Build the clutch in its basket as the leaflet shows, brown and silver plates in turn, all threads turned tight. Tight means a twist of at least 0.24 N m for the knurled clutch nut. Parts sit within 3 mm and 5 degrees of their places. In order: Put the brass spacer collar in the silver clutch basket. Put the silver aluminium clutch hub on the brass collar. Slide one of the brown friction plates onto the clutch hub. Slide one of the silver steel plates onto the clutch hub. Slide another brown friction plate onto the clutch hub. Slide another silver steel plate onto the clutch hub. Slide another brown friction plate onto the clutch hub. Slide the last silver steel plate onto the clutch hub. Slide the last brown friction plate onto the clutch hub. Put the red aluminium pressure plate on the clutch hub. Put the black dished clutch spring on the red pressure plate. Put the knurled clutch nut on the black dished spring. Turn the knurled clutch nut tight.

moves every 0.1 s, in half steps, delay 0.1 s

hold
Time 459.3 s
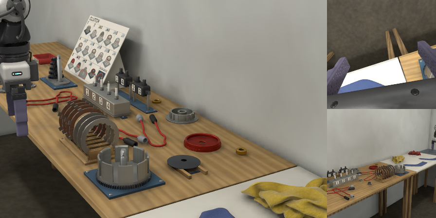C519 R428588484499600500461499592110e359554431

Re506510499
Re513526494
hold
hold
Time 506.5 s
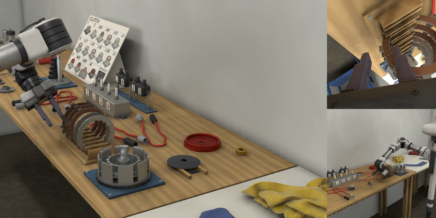C519 R417641630558571460579462547035e426564582

R538540475498502499500
R527530481500500500475
R515516491500500500500
hold
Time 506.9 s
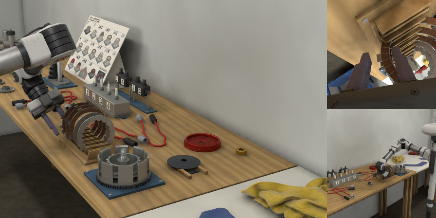C519 R423649626558571460579462547035e429567579

R502500501
hold
hold
hold
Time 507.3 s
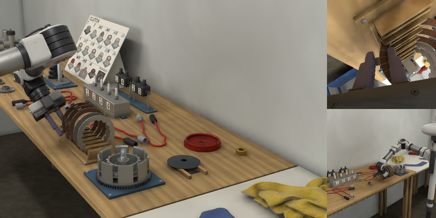C519 R424649626558571459579462547021e429567579

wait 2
R500476500e495478496
R502450501501502498500
R507424505509510493500
R512414507519520486500
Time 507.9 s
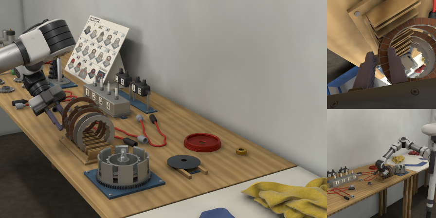C519 R424642626558571459580461546021e428563578

R525404519533530477500e489444478
R535402525542540472500e485442479
R546412519544542470500e490450472
R558434502546542471500e499462461
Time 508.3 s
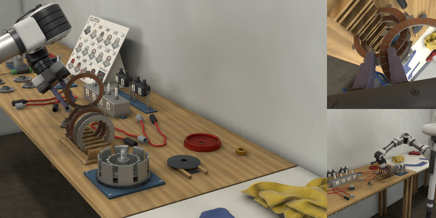C519 R430621630561570463578438511021e426551572

R572458477549544470500e510468444
R576478457551546469500e527492429
R575496442553548470500e538514416
R572508434555548470500
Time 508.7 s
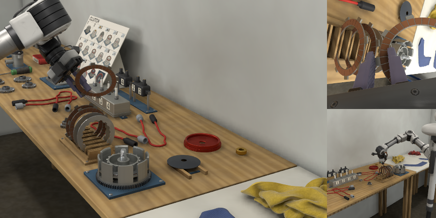C519 R445616623565569468559428464021e431548559

R569516431557548471500
R565520429557548471500
R562526426559548472500
R562532421558546474500e514516406
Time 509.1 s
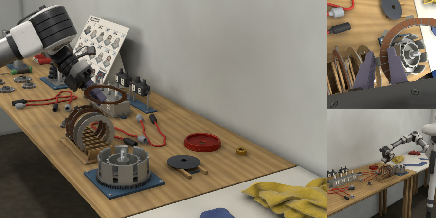C519 R459620609569568473526443422021e436551540

R561536419557544476500e509520404
R562538417557544478500e507530402
R560544416556542479500e504542400
R560548416553538481500e498542402
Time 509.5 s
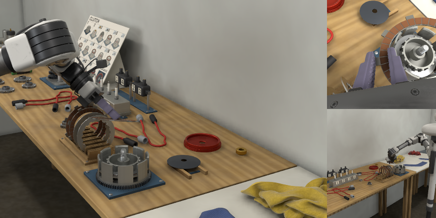C519 R471628592572566479492477403021e437557520

R549548431540530486500e498546424
R535540451528522490500e499538448
R518526477515512495500e500522474
R506510491
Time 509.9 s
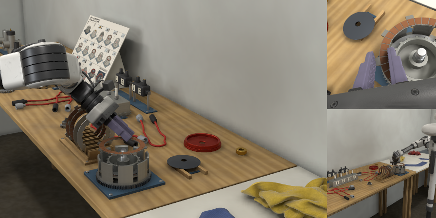C519 R479636581574564481475500403021e437564508

hold
hold
hold
R503512499500502500500
R503522497501504498500
